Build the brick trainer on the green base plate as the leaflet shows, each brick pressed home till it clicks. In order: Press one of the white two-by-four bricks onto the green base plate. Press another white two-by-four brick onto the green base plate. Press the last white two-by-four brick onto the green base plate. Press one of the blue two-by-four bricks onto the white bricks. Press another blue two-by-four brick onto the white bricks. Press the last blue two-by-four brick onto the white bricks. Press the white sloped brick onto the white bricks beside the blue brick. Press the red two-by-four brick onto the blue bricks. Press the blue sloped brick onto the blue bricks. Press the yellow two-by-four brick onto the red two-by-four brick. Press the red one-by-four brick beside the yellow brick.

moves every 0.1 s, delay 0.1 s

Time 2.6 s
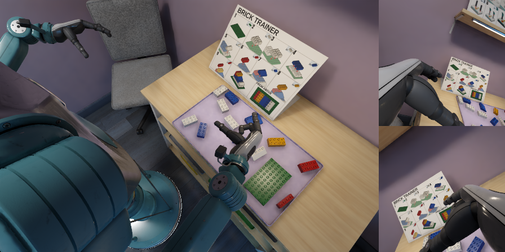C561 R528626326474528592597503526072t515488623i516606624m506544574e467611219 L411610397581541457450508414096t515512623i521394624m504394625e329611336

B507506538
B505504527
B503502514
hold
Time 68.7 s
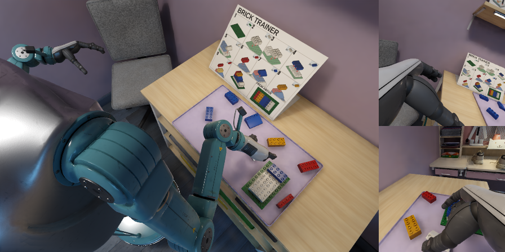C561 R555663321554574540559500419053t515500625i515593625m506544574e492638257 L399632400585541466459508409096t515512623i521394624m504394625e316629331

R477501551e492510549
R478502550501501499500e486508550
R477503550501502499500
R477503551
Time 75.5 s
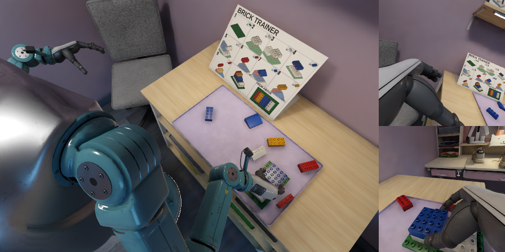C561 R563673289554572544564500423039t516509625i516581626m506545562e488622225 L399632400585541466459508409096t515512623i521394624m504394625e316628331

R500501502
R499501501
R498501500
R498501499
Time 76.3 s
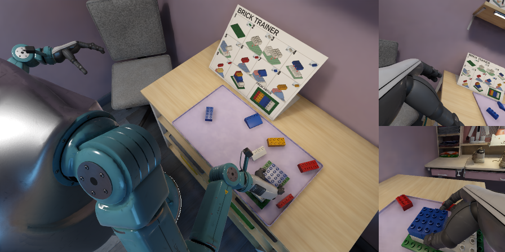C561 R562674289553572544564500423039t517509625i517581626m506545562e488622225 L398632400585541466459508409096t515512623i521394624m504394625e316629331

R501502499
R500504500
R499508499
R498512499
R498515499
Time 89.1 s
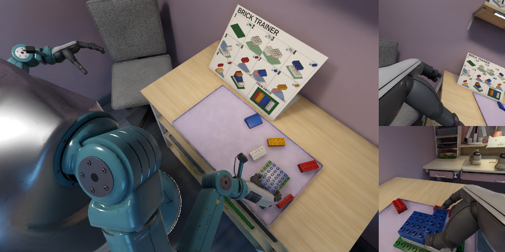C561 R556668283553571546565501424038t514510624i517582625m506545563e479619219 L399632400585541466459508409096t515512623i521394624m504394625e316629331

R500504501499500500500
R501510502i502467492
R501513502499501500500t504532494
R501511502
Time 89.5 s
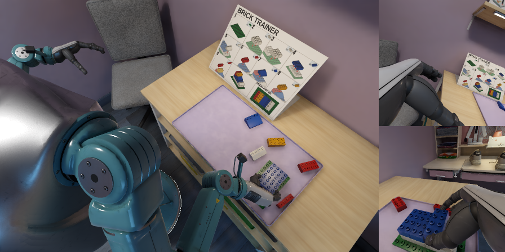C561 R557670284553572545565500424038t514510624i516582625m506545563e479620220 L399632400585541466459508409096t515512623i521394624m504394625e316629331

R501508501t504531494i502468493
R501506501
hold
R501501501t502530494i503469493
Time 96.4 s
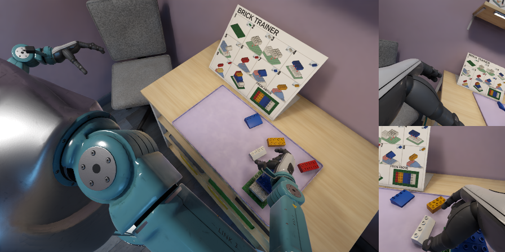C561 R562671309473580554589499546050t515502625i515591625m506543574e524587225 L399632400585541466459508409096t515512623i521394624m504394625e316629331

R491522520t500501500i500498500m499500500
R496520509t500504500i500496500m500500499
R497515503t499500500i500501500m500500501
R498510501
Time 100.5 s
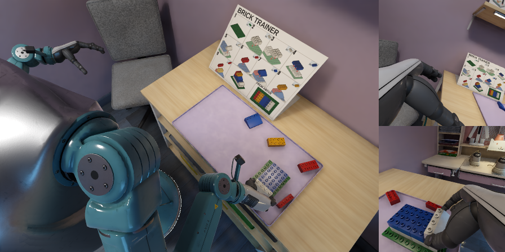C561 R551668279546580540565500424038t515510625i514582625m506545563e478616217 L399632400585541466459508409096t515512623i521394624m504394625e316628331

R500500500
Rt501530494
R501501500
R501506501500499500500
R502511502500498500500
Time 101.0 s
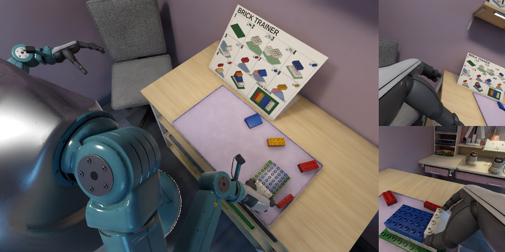C561 R551669279546580539565500424039t515510624i514582625m506545563e478617217 L399632400585541466459508409096t515512623i521394624m504394625e316628331

R502512502
R502510502
R501507501
R500505501t500530495i504470494
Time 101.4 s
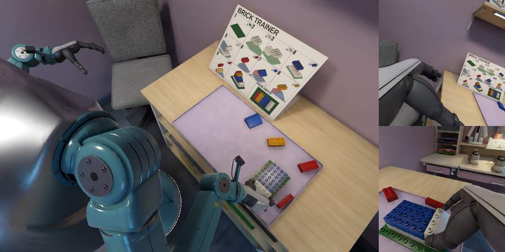C561 R552673279545580540566500425039t515510624i514582625m506545563e478618218 L399632400585541466459508409096t515512623i521394624m504394625e316628331

R500503501
R501502501
R500501501
R499501501
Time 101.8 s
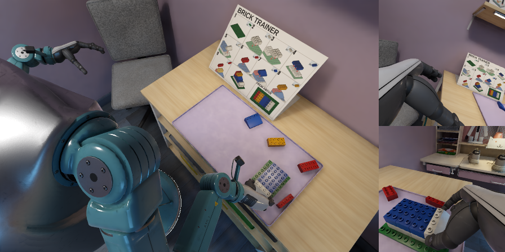C561 R552674280546580540566500425038t515510624i514582625m506545563e478619219 L399632400585541466459508409096t515512623i521394624m504394625e316628331

R498502500
R497502499
R498502498
R500502498e502497497
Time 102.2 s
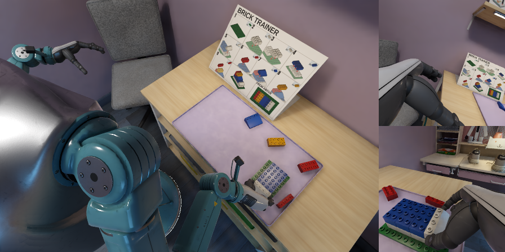C561 R551674280546579540566500425038t515510624i515582625m506545563e477619219 L399632400585541466459508409096t515512623i521394624m504394625e316628331

R501502498e504498498
R502502499500500500500
R501503499
R499505500
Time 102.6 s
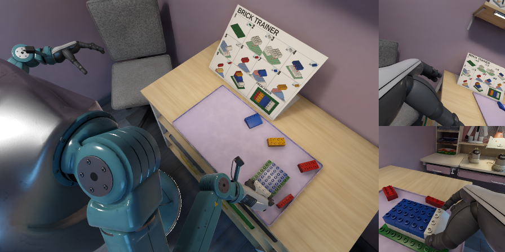C561 R552674280546579540566500425039t515509624i515581625m506545563e478619218 L398632400585541466459508409096t515512623i521394624m504394625e316629331

R498509499
R498513499
R497515499t499531494i503469493
R497516499t501532494i503468493
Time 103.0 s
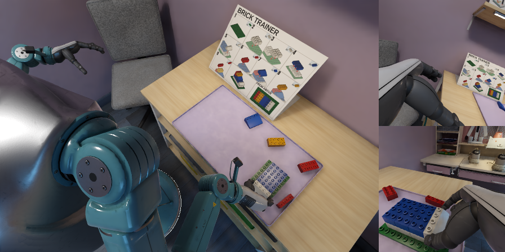C561 R551675280547579540566499425039t517509624i516581625m506545563e477619219 L398632400585541466459508409096t515512623i521394624m504394625e316629331

R496515498
R496515498t500533494i502467492
R498514500i502466492
R500514501
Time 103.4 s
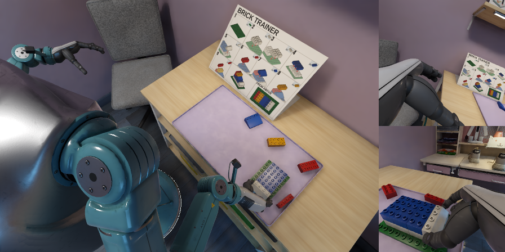C561 R551677279547578541566499425038t520510624i517582625m506545563e476620219 L398632400585541466459508409096t515512623i521394624m504394625e316629331

R498513499
R496512498
R498511499
R500506501
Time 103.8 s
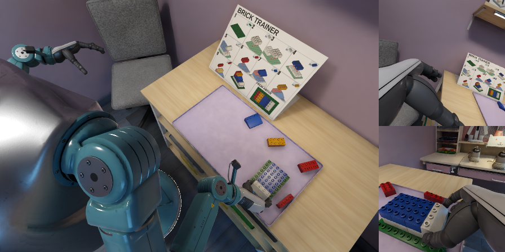C561 R551679279547578541566499425038t521510624i518581626m506545563e476620219 L399632400585541466459507409096t515512623i521394624m504394625e316629331

R502499502e508499500
R504493503
R504494502
R502496501
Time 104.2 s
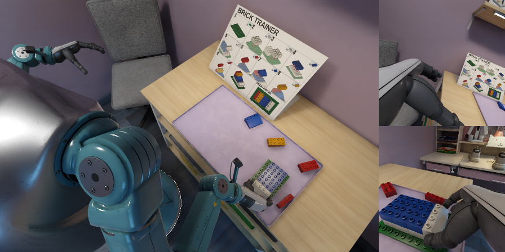C561 R552677280546579540566500425038t517510624i517581626m506545563e478620219 L399632400585541466459507409096t515512623i521394624m504394625e316629331

Rt503532494i502468492
R500499500
Rt503531494i502469493
hold
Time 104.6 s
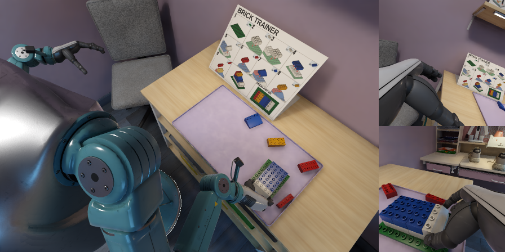C561 R552676280546579540566500425038t517510624i516581625m506545563e478620219 L399632400585541466459508409096t515512623i521394624m504394625e316629331

hold
Rt501516499i501484498
R500499500t499500500i501500500
Rt500499500i500501500
Rt500499500i500501500
Rt500499500i500501500
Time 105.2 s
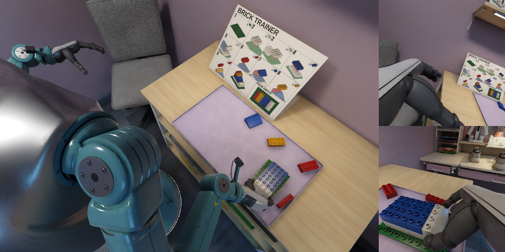C561 R552676280546579540566500425042t517507624i516584625m506545563e478619219 L399632400585541466459508409096t515512623i521394624m504394625e316629331

R501498500t500498500i500502500
R503493500t500493500i500509500m500499504
R506487501500499500500t499493500m500498507
R513485502500495500500t498496500i499506500m500498507
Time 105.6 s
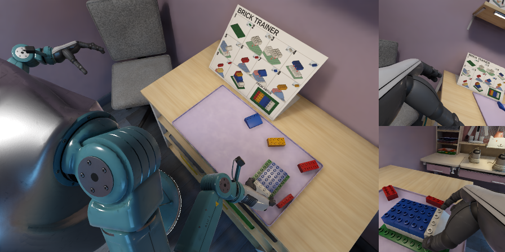C561 R553674280546579540566500425049t517503625i516590626m506544565e479619219 L399632400585541466459508409096t515512623i521394624m504394625e316629331

R520485503500491500500m500500506e522483490
R526487504500486500500m500501505
R529489505500483500500
R530491505500483500500
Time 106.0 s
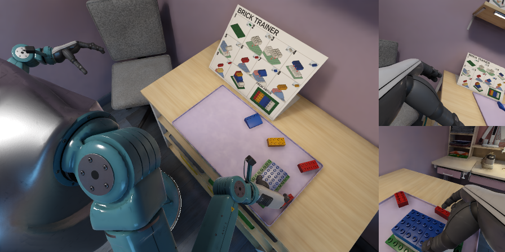C561 R562668282539579547577500436053t515500624i515593626m506543573e487613215 L399632400585541466459508409096t515512623i521394624m504394625e316629331

R531493505500483500500t500501500
R531495505500482500500e531473498
R531497506500482500500e529477501
R531498506500483500500e527482505
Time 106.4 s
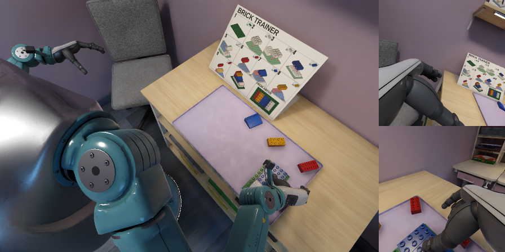C561 R574666285525580555591500459053t515501624i515593626m506544574e499602213 L399632400585541466459508409096t515512623i521394624m504394625e316629331

R531498506500483499500
R531499506500482499500
R532500506500482500500
R532501507500483500500
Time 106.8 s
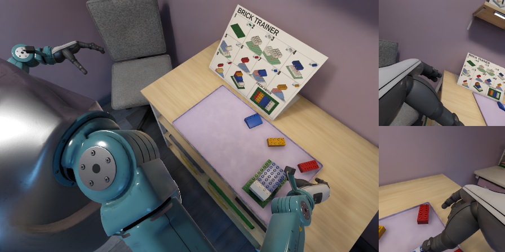C561 R587665287510579560599500484052t515501624i515593626m506544574e512593216 L399632400585541466459508409096t515512623i521394624m504394625e316629331

R531503508500483500500
R529505509500483500500
R527506509500484500500
R521508507500487500500
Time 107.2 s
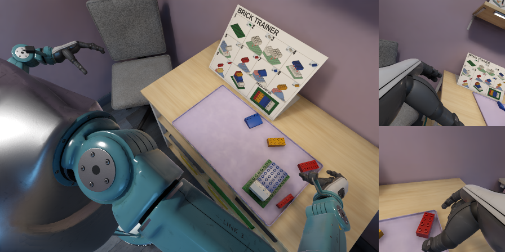C561 R599667291494579561600500509052t515501624i515593626m506544574e528585229 L399632400585541466459508409096t515512623i521394624m504394625e316629331

R515507504500490499500
R507505501
R502502500499499500500
R499501500
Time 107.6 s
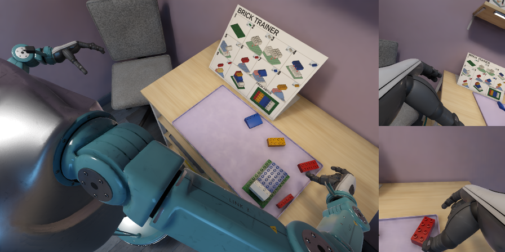C561 R604669292487579559598500521052t515501624i515593626m506544574e534588240 L399632400585541466459508409096t515512623i521394624m504394625e316629331

hold
hold
R498510513
R495520524
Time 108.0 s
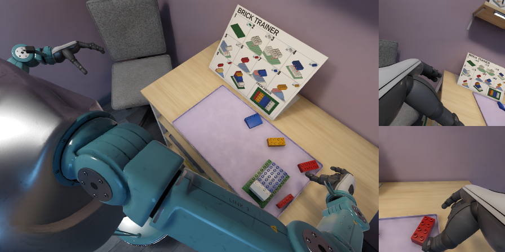C561 R604670293488580559598500521052t515501624i515593626m506544574e534587240 L399632400585541466459508409096t515512623i521394624m504394625e316629331

R496523522
R498521511
R499515505
R499509502
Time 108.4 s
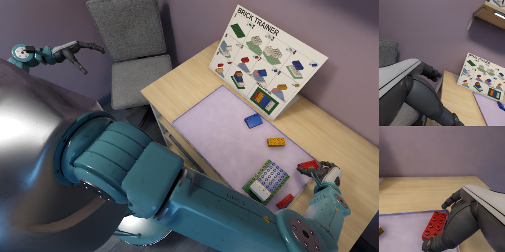C561 R603679301487580559598500521052t515501624i515593626m506544574e534598246 L399632400585541466459508409096t515512623i521394624m504394625e316629331

R500505501
hold
R500500500
hold
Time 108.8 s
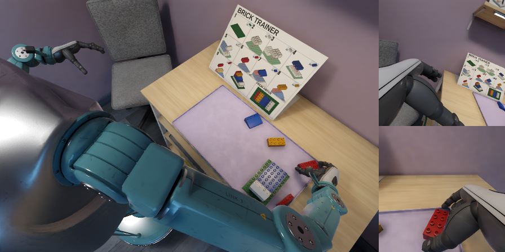C561 R603680301487580559598500521052t515501624i515593626m506544574e533599246 L399632400585541466459508409096t515512623i521394624m504394625e316629331

Rt500502500i500498500
Rt500508500i500493500
Rt500512500i500489500
Rt500511500i500489500
Rt500499500i500499500
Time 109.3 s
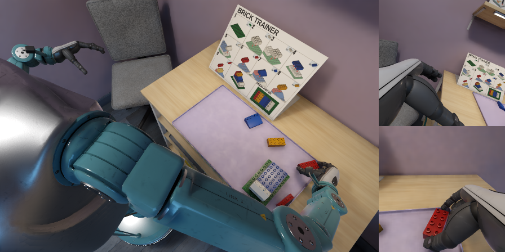C561 R603680301488580559598500521040t515509625i515585626m506544574e533599246 L399632400585541466459508409096t515512623i521394624m504394625e316629331

Rt501510500i501490500m500500499
Rt501523497i502477497m500500497
Rt502533494i503469494
R500498500m500500497
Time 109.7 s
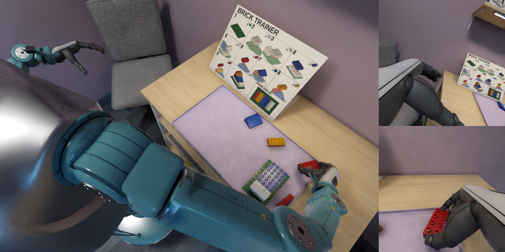C561 R603680301488580559598500521038t515511625i515583626m506544572e533599246 L399632400585541466459508409096t515512623i521394624m504394625e316629331

R499490499500501500500t502534492i503467492m500500497
R498481499500502500500m500500497
R494478499500506500500m500500497
R491480499500511500500
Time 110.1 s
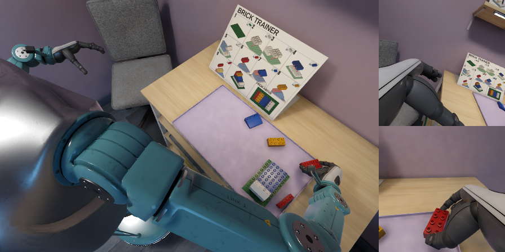C561 R602675301489580559598499518037t515511624i515583625m506544568e534594243 L399632400585541466459508409096t515512623i521394624m504394625e316629331

R487481499500515501500i503467493m500500497
R484481498500517501500t503532493i503468493m500500497
R482481497500519500500e478503472
R480483496500519499500t503531494i503470494m500501498e477509476
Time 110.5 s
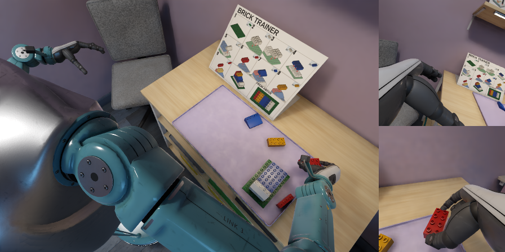C561 R596667300502580560600501496037t515511624i515583625m506544565e529589232 L399632400585541466459508409096t515512623i521394624m504394625e316629331

R478486496501519499500
R477489496501519500500t502530494
R476491497500519500500i502471494
R475493497500519500500e483519496
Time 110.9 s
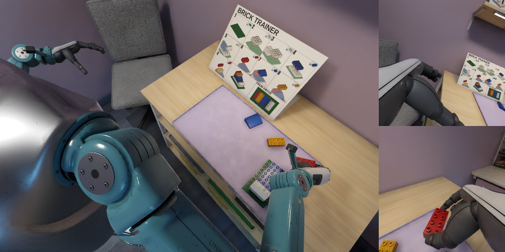C561 R588661298520580557595500468038t515511624i516583625m506545563e519595223 L399632400585541466459508409096t515512623i521394624m504394625e316629331

R474496497500519500500e485519499
R474498497500519500500e487521503
R474502497500519500500e488523506
R475504498500518501500e490523509
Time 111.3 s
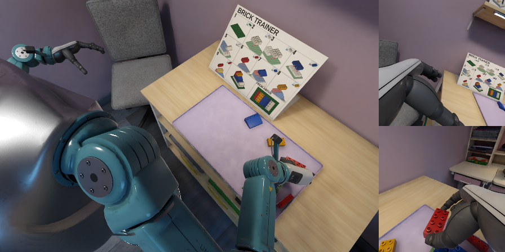C561 R576660296537579548580500439038t515511624i514583625m506545563e510606223 L399632400585541466459507409096t515512623i521394624m504394625e316629331

R480506499500515501500e492521511
R487508499500512500500t502529495i504472495e494518511
R493507500500507500500
hold
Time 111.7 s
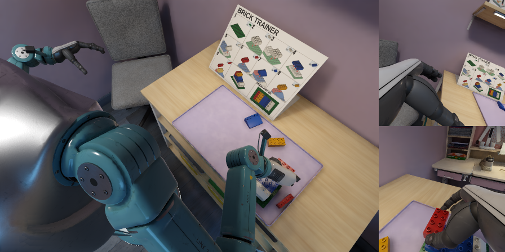C561 R570662295545579542568500427038t515511624i516583625m506545563e508613226 L399632400585541466459507409096t515512623i521394624m504394625e316629331

Rt502530494i502470494
hold
Rt502532494i502469494
R500505500
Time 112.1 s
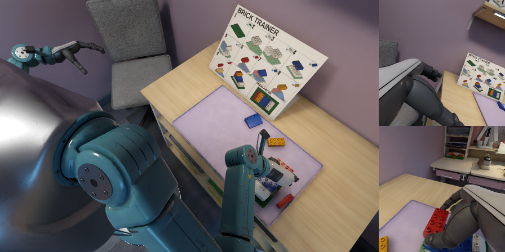C561 R570662295545579541567500426038t515511624i516583625m506545563e508614227 L399632400585541466459508409096t515512623i521394624m504394625e316629331

R499511501499501500500
R498513501
R499511500
R499509500
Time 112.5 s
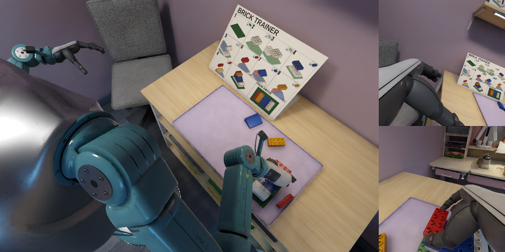C561 R569667296545580540567500426038t515511624i516583625m506545563e507616228 L399632400585541466459507409096t515512623i521394624m504394625e316629331

R500506499
R499503499
hold
R500502498
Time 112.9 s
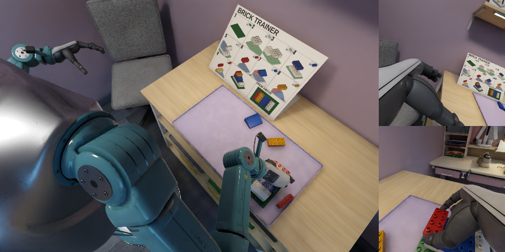C561 R569668296545580540567500426038t516511624i516583625m506545563e506617229 L399632400585541466459508409096t515512623i521394624m504394625e316629331

R501502498
R502502499
R502502500
R501502501e504499502
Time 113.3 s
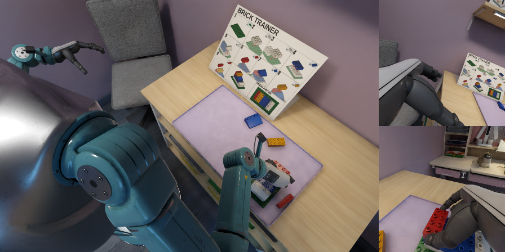C561 R569669296545580540567500426038t516511624i516583625m506545563e506617229 L398632400585541466459508409096t515512623i521394624m504394625e316629331

R500502502
R499502501
R498502501
R498503500
R499504499t501533493i502467493
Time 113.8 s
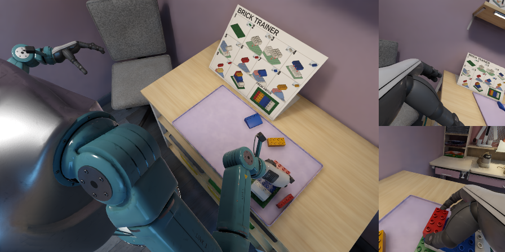C561 R569669296545580540567500426038t516511625i516583626m506545563e506616229 L399632400585541466459508409096t515512623i521394624m504394625e316629331

R499508499
R498512499
R497515498
R497517498
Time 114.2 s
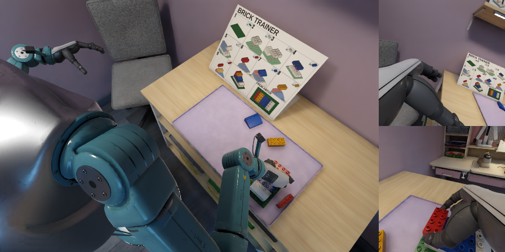C561 R569669296546579541567499426037t518512624i516583625m506545563e506617229 L398632400585541466459508409096t515512623i521394624m504394625e316629331

R497517498
R496515497
R497514498
R499514500
